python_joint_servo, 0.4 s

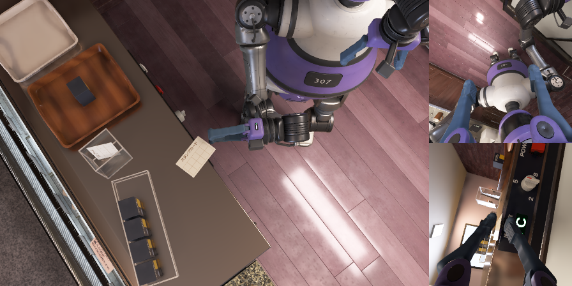R joints 44 -10 -17 113 85 98 113, 457 -334 4, 20 -98 -1, 0 1 -100, 17. L joints 159 0 -106 57 -23 115 -117, 308 -7 191, 0 0 -100, 0 -100 0, 100. Torso joints 301. Camera 718 -308 953, -25 -2 -97, -9 100 0
right.servo_j([0.760, -0.167, -0.299, 1.966, 1.486, 1.710, 1.967])
right.gripper.move(0.017)
left.servo_j([2.773, 0.002, -1.845, 0.999, -0.394, 2.007, -2.039])
left.gripper.move(0.100)
torso.move(0.301)

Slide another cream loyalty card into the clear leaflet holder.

right.servo_j([0.764, -0.140, -0.260, 1.938, 1.526, 1.678, 1.999])
